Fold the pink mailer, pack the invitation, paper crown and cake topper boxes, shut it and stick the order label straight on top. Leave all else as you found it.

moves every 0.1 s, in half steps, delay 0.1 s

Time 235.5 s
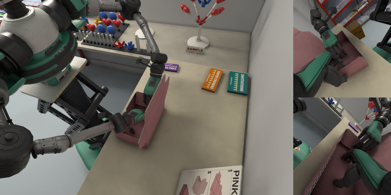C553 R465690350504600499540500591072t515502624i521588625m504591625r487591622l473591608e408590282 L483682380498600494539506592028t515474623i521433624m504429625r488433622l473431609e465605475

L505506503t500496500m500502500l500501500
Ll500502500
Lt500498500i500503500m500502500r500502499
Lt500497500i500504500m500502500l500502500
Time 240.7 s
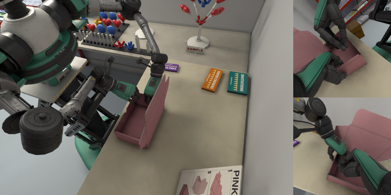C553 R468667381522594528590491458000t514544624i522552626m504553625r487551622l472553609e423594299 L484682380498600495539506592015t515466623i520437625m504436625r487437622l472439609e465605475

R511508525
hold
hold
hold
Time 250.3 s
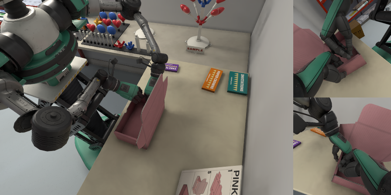C553 R469669381525592529590489458000t514544624i522554626m504556625r487555622l472557611e422597298 L484682381497600495538505592005t515464624i521444625m504443624r487443621l472443609e465605475

R478444417497496505500t501460501i500537500m500531501r500533500l500531499e451436424 L508500498t502481493m500506497
R476462408493494508500t500469499i498525498e437444424 L516500495i499513495
R474476403492492509500i498512497m501513498r501511498l501513496e424446423 L529498493l501502499
R476482399491490511500m501507499r501506499l501507498e415448431 L540498490500498500500
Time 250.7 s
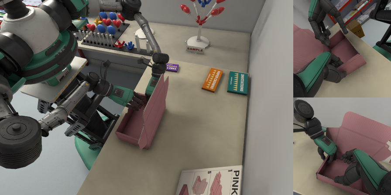C553 R464660363520594526592491462068t515505625i521588626m504587626r487588622l471588610e410585283 L487682380497600496538505592005t515464624i520445625m504444624r487443621l472444610e466605473

R475484397490490513500e408452439 L545498489
R475484397490492513500i500501500m500501500r500502500e402456445 L548498488500498500500
R475486398491492511500e394472452 L550498489l499500500
R475488398491492508500e385498460 L547498490498498499500
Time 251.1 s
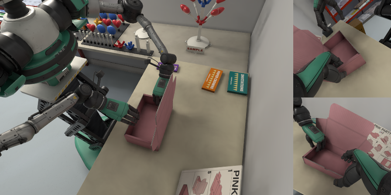C553 R459657342510597522595497468073t515503624i521591625m504591625r488591622l472593608e390577272 L496682378497600496537505593005t515464624i520445625m504444624r487444621l473444609e468606467

R475490397492492507500e377516470 L544500491
R476494395493492505500e378518480 L534500492
R476496395494494503500e384516490 L525500493
R476498395493494501500 L515500497
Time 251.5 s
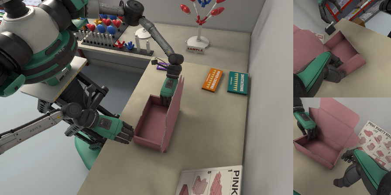C553 R454656321506598518596499473073t515503624i521591625m504591625r488591622l472593608e366580267 L504682376497600495537505593005t515464624i520445625m504444624r487444621l472444609e469607462

R476496395493494501500
R477498393493494501500 L502500501500498500500
R476500395495494502500
R480500413495494502500
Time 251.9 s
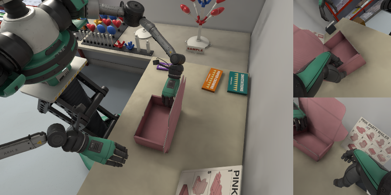C553 R450656299505599514597498477073t515503624i521591625m504591625r487591622l472593608e348582269 L505682376497600495536505593005t515464624i520445625m504444624r487444621l472444609e470607461

R490500453
hold
R500500500
hold
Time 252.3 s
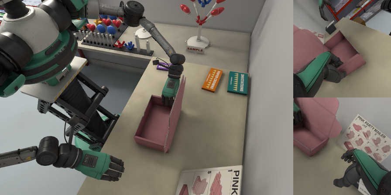C553 R448656293504599513598498478073t515503624i521591625m504591625r487591622l472593608e344583269 L505682376497600495536505593005t515464624i520445625m504444624r487444621l472444609e470607461

hold
Lt502485495i500511496m500504498l501501500
Lt501494498i500504498m500502499l501500500
Lt500501500i500499500m500499500r500499500l500499500
Lt500501500l499498500
Lt500502500i500498500m500498500r500497500l499498500
Lt500502500i500498500m500497500r500497500l500497500
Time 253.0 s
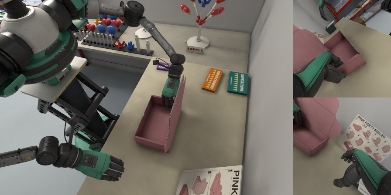C553 R448656293504599512598498478073t515503624i521591625m504591625r487591622l472593608e344583269 L505682376497600495536505593008t515466624i520443625m504443624r487443621l472443609e470607461

Lt500505500i500494500m500495500r500494500l500494500
Lt500510500i500489500m500489501r500490500l500490500
Lt500514500i500484500m500485501r500486501l500484500
Lt500517500i500482500m500484501r500482501l499484501
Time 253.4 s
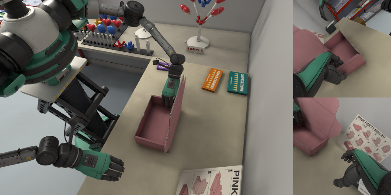C553 R448656293504599512598498478073t515503624i521591625m504591625r487591622l472593608e344583269 L505682376497600495536505593024t515473624i520434625m504434625r487434621l472434609e470607461

Lt500514500i501486500m500486500r500485500l500483500
Lm500491500
Lr500496500
hold
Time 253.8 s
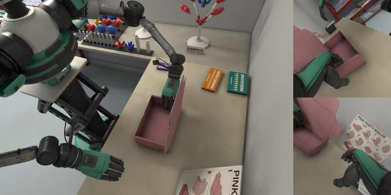C553 R448656293504599512598498478073t515503624i521591625m504591625r487591622l472593608e344583269 L505682376497600495536505593056t515489624i521418625m504418625r487417621l472415610e470607461

Li500499500
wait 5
L500494500
L496460503496492500500
L494422506489484499500
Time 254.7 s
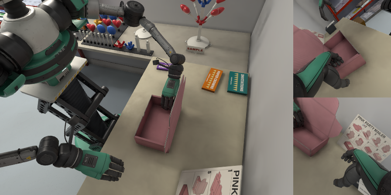C553 R448656293504599512598498478073t515503624i521591625m504591625r487591622l472593608e344583269 L505682376497600495536505593057t515490624i521417625m504417625r487416622l472415609e469606463

L493416512486476497500
L491436516483472497500
L491464520480470498500
L492482526479468497500
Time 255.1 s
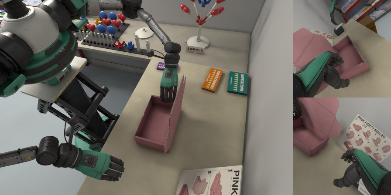C553 R448656293504599512598498478073t515503624i521591625m504591625r487591622l472593608e344583269 L503667378501599485520515597057t515490624i521417625m504417625r487416622l472415609e465601477

L493492528479466497500
L492494527479466497500
L492494526479468497500
L494494527479468497500
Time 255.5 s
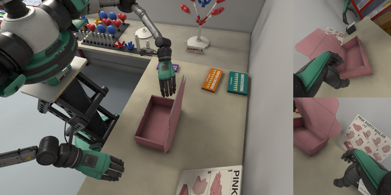C553 R448656293504599512598498478073t515503624i521591625m504591625r487591622l472593608e344583269 L502665383509595471498529596057t515490624i521417625m504417625r487416622l472415609e458599489

L499494530479466497500
L502496533480466498500
L510498535487470499500
L514500533494474503500
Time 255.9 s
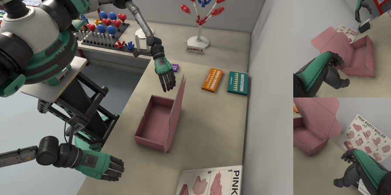C553 R448656293504599512598498478073t515503624i521591625m504591625r487591622l472593608e344583269 L502663389518590461477542588057t515490624i521417625m504417625r487416622l472415609e451597497

L516498529499478506500e510448506
L512496520501484507500e521440496
L514496520503486506500e526434487
L513500521505488507500e518450489
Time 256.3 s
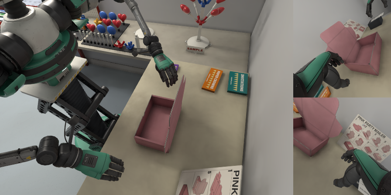C553 R448656293504599512598498478073t515503624i521591625m504591625r487591622l472593608e344583269 L505663394520590462463543583057t515490624i521417625m504417625r487416622l472415609e454586497

L516502525505488507500e511462492
L513502521505490507500e509470492
L514502520503490506500e509470492
L519500524505488507500e506472494
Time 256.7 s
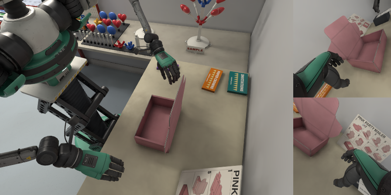C553 R448656293504599512598498478073t515503624i521591625m504591625r487591622l472593608e344583269 L508663399519592467455538581057t515490624i521417625m504417625r487416622l472415609e456580495

L525502530507486508500
L530500533506482510500e506472494
L529502535506482510500e501482498
L528502532506484510500e497492501
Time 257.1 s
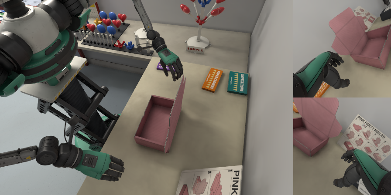C553 R448656293504599512598498478073t515503624i521591625m504591625r487591622l472593608e344583269 L513663405517595472444532576057t515490624i521417625m504417625r487416622l472415609e456575494

L528500527506484510500e498496499
L531498527506484510500e502492497
L534500529508482511500e507490495
L551502531509478512500e516486484
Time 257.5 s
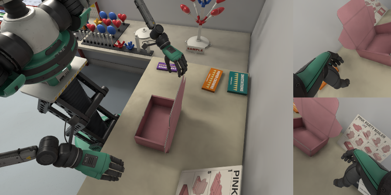C553 R448656293504599512598498478073t515503624i521591625m504591625r487591622l472593608e344583269 L519664411513597478434525570057t515490624i521417625m504417625r487416622l472415609e456574494

L570504535511472513500e526486471
L588504531513468514500e535486458
L596506524514466512500e542496446
Re497506501 L605506513515466511500e544512438
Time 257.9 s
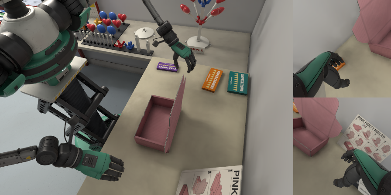C553 R448656293504599512598498478073t515503624i521591625m504591625r487591622l472593608e344583269 L534665418507599487419513557057t515490624i521417625m504417625r487416622l472415609e463571486

L612506508513468510500e544532433
L616504506513468510500e544548426
L606506507513470510500e537550422
L566504505509480505500e522538448
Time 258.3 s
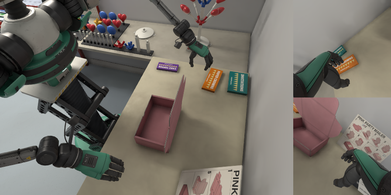C553 R448656293504599512598498478073t515503624i521591625m504591625r487591622l472593608e344583269 L555666420501600498408502539057t515490624i521417625m504417625r487416622l472415609e472579471

hold
L503500502
hold
hold
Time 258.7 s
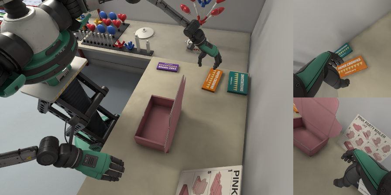C553 R448656293504599512598498478073t515503624i521591625m504591625r487591622l472593608e344583269 L561666421500600500406500534057t515490624i521417625m504417625r487416622l472415609e473581469

L499500502
L498500503500498500500 B500501498
L496500507 B500503496
L494500510500498500500 B500504493
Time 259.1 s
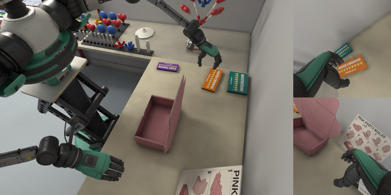C553 R448656293504599512598498478073t515503624i521591625m504591625r487591622l472593608e344583270 L561666421500600500406500533057t515490624i521417625m504417625r487416622l472415609e473581469

L492500514500496500500 B501505492
L489500515500496500500 B501507490
L489500515500494500500 B501508488
L487500518499494502500 B500509486
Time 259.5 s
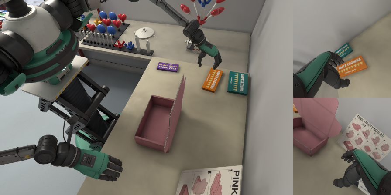C553 R447656293505599512597498476073t515503624i521591625m504591625r487591622l472593608e341583273 L561666421500600501406500533057t515490624i521417625m504417625r487416622l472415609e475580472

L485498523499494502500 B501510484
L482498524500494500500 B501511483
L481502526500492500500 B501512481
L482502529500492500500 B501513480
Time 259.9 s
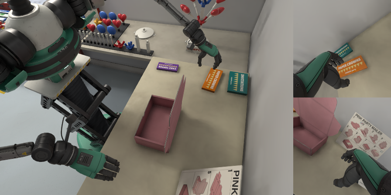C553 R444656294505599512596498471073t515503624i521591625m504591625r487591622l472593608e338583279 L561666421500600500406500533057t515490624i521417625m504417625r487416622l472415609e479579476

L479500529500492500500 B501514478
L478500531500492500500e486488529 B501515477
L478500531500490500500 B501515476
L477498533500490500500 B502516476
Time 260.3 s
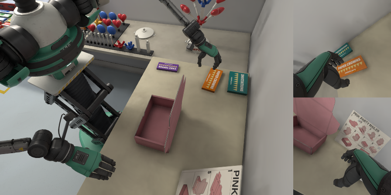C553 R440656296506599512594498465073t515503624i521591625m504591625r487591622l472593608e333583287 L561667421501600500406500533057t515490624i521417625m504417625r487416622l472415609e484577481

L476500535501490503500 B502516475
L477500533501490503500 B502517475
L476502535500490500500 B501517474
L476500535500490500500 B501517474
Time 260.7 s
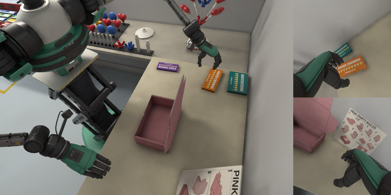C553 R436656297507599511591498459073t515503624i521591625m504591625r487591622l472593608e329583296 L561666421500600500406500533057t515490624i521417625m504417625r487416622l472415609e489577487

L473500535500490500500 B501517474
L474498534500490500500 B502516474
L477500533500490500500 B502516474
L478500531501490503500 B502516475
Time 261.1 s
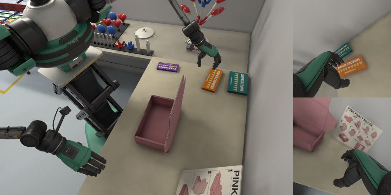C553 R432656299508599511588498452073t515503624i521591625m504591625r487591622l472593608e325583306 L561666421501600500406501533057t515490624i521417625m504417625r487416622l472415609e495578492

L478500531501490503500 B501516476
L477500533500492500500 B501515477
L478500531500492500500 B501514478
L480500528500492500500 B502514479
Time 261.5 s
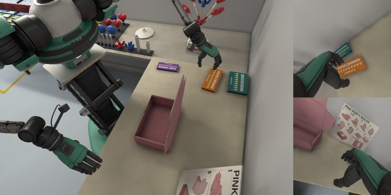C553 R428656301508599510584498447073t515503624i521591625m504591625r487591622l472593608e322583315 L561666420500600500406500533057t515490624i521417625m504417625r487416622l472415609e500580496

L482500524502492501500 B501513480
L483502522500494500500 B501512481
L485500523500494500500 B501510483
L486500522500494500500 B501509485
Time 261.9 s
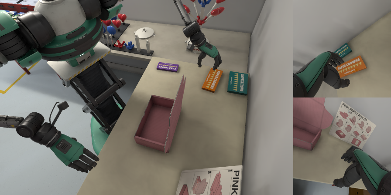C553 R425656303509599510581498442073t515503624i521591625m504591625r487591622l472593608e320583323 L561667420500600500406500534057t515490624i521417625m504417625r487416622l472415609e505581499

L487500518502494501500 B501508487
L489500515 B500508489
L491498511500496500500 B501507491
L494500510 B500505493
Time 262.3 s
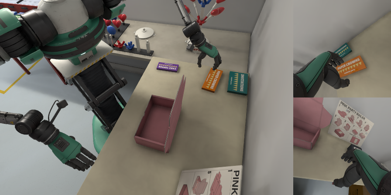C553 R423656304509599509579498439073t515503624i521591625m504591625r487591622l472593608e319583328 L561667420500600501406500534057t515490624i521417625m504417625r487416622l472415609e508582500

L496500507 B500503495
L496500503 B500502497
R498500499
hold
